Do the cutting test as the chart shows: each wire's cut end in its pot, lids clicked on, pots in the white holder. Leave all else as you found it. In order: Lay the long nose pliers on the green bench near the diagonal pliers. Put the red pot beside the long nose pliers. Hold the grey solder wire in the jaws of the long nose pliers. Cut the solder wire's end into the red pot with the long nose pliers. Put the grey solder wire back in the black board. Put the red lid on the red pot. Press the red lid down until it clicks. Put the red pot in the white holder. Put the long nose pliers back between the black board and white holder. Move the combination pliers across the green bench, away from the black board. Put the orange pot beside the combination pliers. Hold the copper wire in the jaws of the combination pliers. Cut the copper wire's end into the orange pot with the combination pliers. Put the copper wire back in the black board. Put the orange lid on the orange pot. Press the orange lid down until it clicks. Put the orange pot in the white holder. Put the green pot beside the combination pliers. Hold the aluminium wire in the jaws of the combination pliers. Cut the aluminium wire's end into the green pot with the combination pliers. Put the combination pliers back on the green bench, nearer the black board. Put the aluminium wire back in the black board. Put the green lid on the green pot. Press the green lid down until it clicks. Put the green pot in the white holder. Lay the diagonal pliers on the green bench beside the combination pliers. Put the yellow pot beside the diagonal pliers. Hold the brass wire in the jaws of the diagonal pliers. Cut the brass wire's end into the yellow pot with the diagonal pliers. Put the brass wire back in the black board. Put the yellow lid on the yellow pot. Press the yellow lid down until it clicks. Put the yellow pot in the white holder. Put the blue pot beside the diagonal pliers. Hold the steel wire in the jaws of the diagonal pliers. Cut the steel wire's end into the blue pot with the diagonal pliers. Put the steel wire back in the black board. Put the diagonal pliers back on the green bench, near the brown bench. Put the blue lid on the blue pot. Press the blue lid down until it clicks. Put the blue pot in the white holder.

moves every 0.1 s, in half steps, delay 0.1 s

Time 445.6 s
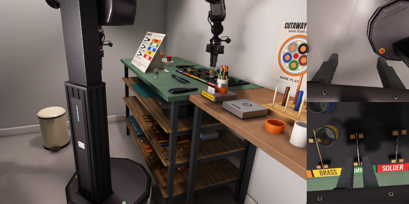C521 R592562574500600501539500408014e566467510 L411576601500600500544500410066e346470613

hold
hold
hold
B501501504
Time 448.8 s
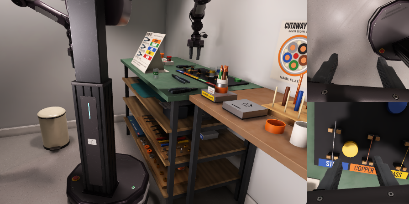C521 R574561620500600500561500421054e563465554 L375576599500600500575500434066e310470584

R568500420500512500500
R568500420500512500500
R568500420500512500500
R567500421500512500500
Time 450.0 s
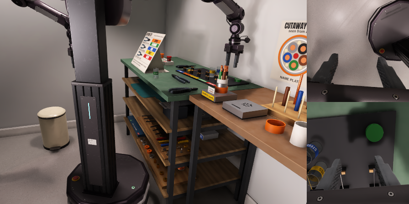C521 R621563569500600500537501407056e565464529 L375576599500600500575500434066e310470584

R521498472
hold
hold
hold
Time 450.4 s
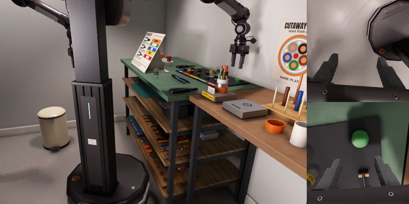C521 R625563564500600500533500406056e565465530 L375576599500600500575500434066e310470584

hold
hold
R497498500
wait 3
R509520498
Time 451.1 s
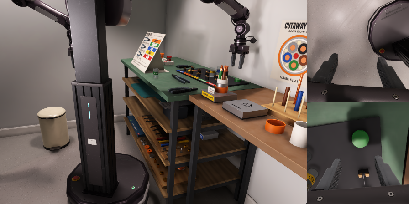C521 R625563564500600500533500406056e565465530 L375576599500600500575500434066e310470584

R519544497
R521554500
R518554500
R511546498
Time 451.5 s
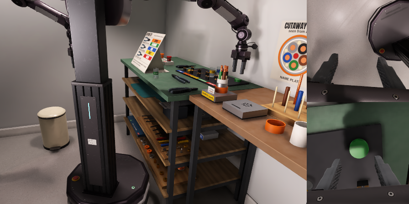C521 R629573565500600500533500406056e565470539 L375576599500600500575500434066e310470584

R505538496
R500534497
R497532497
R496518498
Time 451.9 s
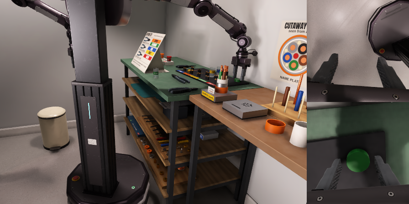C521 R630582564500600500533500406056e562479547 L375576599500600500575500434066e310470584

hold
hold
hold
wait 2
R499496498
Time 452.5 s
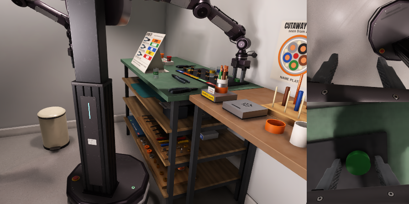C521 R630584564500600500533500406056e561482548 L375576599500600500575500434066e310470584

hold
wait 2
R496498498500500500460
R497498497500500500460
R497498497500500500460
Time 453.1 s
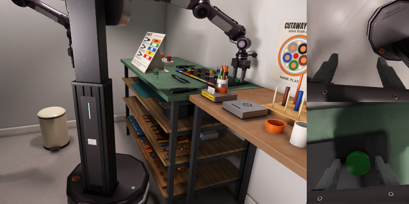C521 R631584564500600500533500406056e561482549 L375576599500600500575500434066e310470584

hold
hold
R496496498502500499460
R496496498502500499490
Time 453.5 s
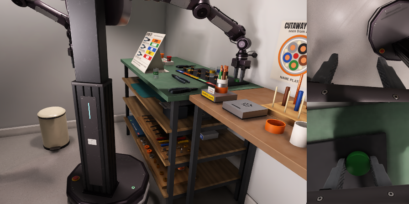C521 R631584564500600500533500406040e561482549 L375576599500600500575500434066e310470584

R496496498500500500490
R497498500500500500490
hold
hold
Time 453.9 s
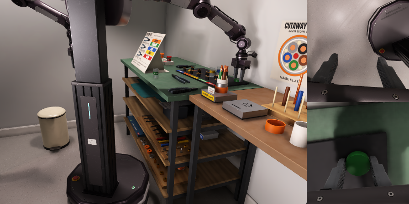C521 R631584564500600500533500406040e561482548 L375576599500600500575500434066e310470584

hold
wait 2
R493462495 L494502500
R485432489 L492502499
R465430475 L493502498
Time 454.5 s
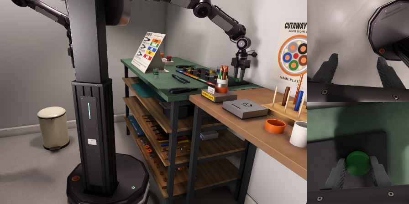C521 R630581564500600500533500406040e562478546 L375576599500600500575500434066e310470584

R449440465 L495500497
R435454455
R419472449
R409484444
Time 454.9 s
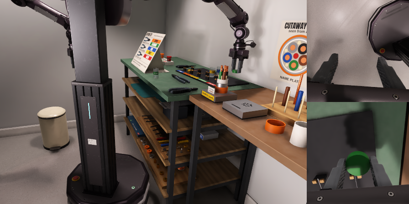C521 R621568557501600500533500406040e564463522 L374576599500600500575500434066e310470584

R405488442
R405488439
R407488438e456470424
R408488439e451474428
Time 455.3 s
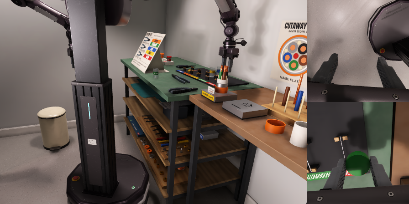C521 R601565544501600500533500406040e557453501 L374577599500600500575500434066e310470584

R407488438e446472431
R408488439
R408488439501502502500
R410486438
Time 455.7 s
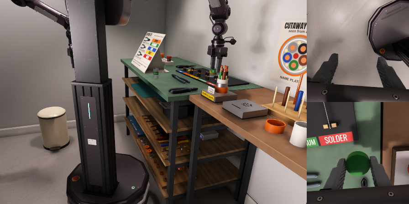C521 R582563530501600500533500406040e544446485 L374576599500600500575500434066e310470584

R410486438
R410488438e438440480
R410488438e451420505
R410488438e466406532
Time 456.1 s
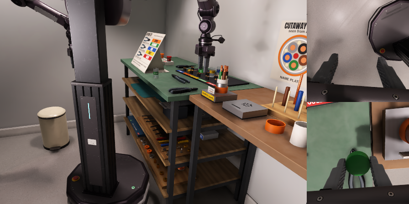C521 R562560517500600501532501405040e530436477 L374577599500600500575500434066e310470584

R411488439e493402562
R419488446e508420570 L500500500
R435490455500500500500e511448556
R460494469e509474535
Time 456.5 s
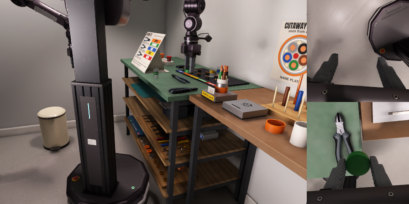C521 R542557504500600500532500405040e526416487 L374577599500600500575500434066e310470584

R481498484e505492515
R496500495
hold
hold
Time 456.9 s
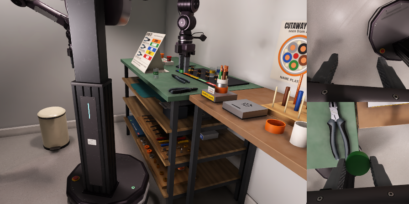C521 R537557500500600500532500405040e527412492 L374577599500600500575500434066e310470584

hold
hold
R502502499
R502504499
R502502499
